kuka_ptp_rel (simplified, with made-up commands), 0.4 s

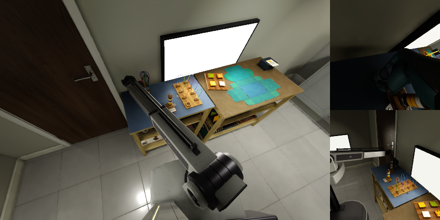R joints -30 77 304 -37 -67 80, 807 325 45, -1 0 -100, 79 -62 -1, 14, tips 15 20 122, 15 66 123, 7 32 76, -8 29 69, -16 30 59. Torso joints 705. Base. Camera 25 167 892, 55 -4 -84, -8 -100 0

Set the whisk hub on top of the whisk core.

PTP_REL {A1 -2.01, A2 1.40, A3 -74.4, A4 5.23, A5 9.97, A6 -19.20}
GRIP(0.3)
SET_middle({middle_x -0.1, middle_y -0.1, middle_z -2.4})
SET_ring({ring_x 0.1, ring_y -0.1, ring_z -2.2})
SET_little({little_x -0.3, little_y 0.3, little_z -1.5})
